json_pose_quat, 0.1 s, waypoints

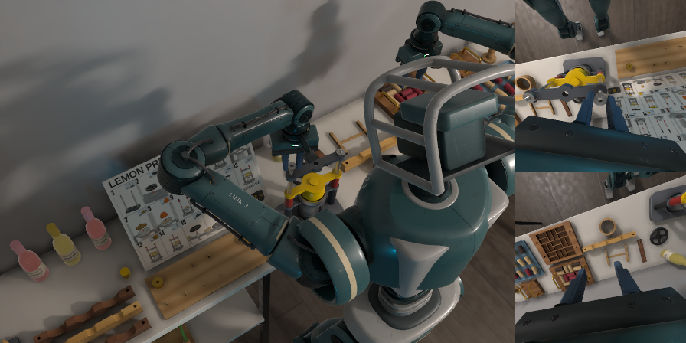R 400 -361 332, 0 0 -100, 9 100 0, 50. L 353 69 301, 0 0 -100, 40 91 0, 23. Base. Camera -243 536 1321, 50 -30 -81, -53 -85 -1
{"right": {"position": [0.400, -0.361, 0.332], "rotation": [0.000, -0.043, -0.999, 0.001], "gripper": 0.050}, "left": {"position": [0.353, 0.069, 0.301], "rotation": [0.000, 0.207, 0.978, 0.000], "gripper": 0.023}, "base": [0.000, 0.000, 0.000]}

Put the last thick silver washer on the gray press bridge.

{"right": {"position": [0.401, -0.361, 0.332]}, "left": {"position": [0.353, 0.069, 0.287], "rotation": [-0.001, 0.207, 0.978, -0.001], "gripper": 0.012}}
